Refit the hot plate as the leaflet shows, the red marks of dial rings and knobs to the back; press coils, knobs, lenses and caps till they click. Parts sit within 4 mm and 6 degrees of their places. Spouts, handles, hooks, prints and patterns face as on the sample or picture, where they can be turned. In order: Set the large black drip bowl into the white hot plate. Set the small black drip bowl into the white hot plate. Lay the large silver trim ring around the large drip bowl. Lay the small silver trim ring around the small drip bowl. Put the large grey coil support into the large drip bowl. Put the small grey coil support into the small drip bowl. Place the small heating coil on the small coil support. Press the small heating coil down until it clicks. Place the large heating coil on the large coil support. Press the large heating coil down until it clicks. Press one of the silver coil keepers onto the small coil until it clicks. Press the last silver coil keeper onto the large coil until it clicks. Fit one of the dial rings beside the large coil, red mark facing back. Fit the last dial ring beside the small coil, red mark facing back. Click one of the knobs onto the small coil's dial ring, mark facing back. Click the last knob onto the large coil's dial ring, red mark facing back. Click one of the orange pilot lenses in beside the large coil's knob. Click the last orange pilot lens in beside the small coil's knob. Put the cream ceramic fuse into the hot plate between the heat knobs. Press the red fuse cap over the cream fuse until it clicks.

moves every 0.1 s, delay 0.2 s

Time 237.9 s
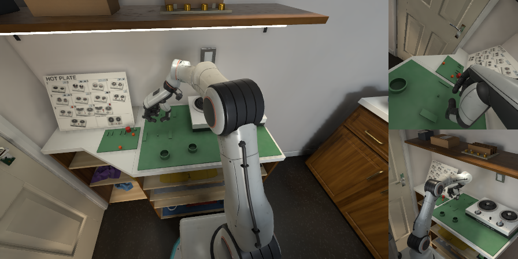C546 R451631398500600498400499490005t524547655i525587657m509562605r486557594l470555584e518543313 E493546

R450510492502499501500
R452511492
R461514494501500501500
R472518496501500501500
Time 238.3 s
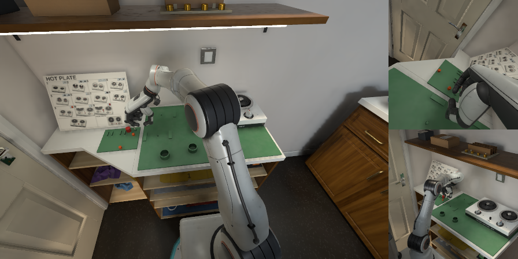C546 R428636394501600498401500489005t524547655i525587657m509562605r486557594l470555584e509548316 E493546

R486517498
R496513499
R501506500
hold
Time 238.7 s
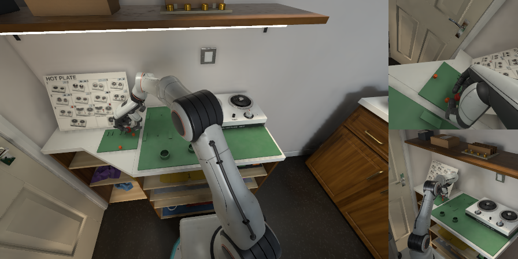C546 R416643393501600499401501488005t524547655i525587657m509562605r486557594l470555584e502553318 E493546

hold
R502499499
hold
hold
